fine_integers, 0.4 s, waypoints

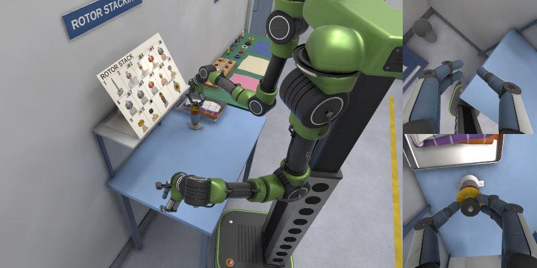R 438 -479 185, -1 0 -100, -94 34 1, 33, tips 0 -26 145, 12 21 146, -12 27 146. L 464 262 302, 47 0 -88, 23 -97 12, 24, tips 0 21 146, 12 -20 147, -12 -20 146. Base. Camera 303 767 1153, 6 -71 -70, -99 -10 2
43819,-47866,18505,18069,-25605,-156,3306,0,-2646,14468,1151,2069,14579,-1152,2672,14631,46422,26173,30217,29658,3931,7378,2405,0,2123,14568,1151,-2019,14688,-1152,-1965,14647,0,0,0

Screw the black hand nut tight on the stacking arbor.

44016,-47419,19002,17628,-26003,-130,4685,0,-3257,14469,1152,3053,14580,-1152,3142,14632,46425,26163,30228,29652,3931,7395,2409,0,2081,14567,1152,-2030,14683,-1152,-1914,14641,16,16,2
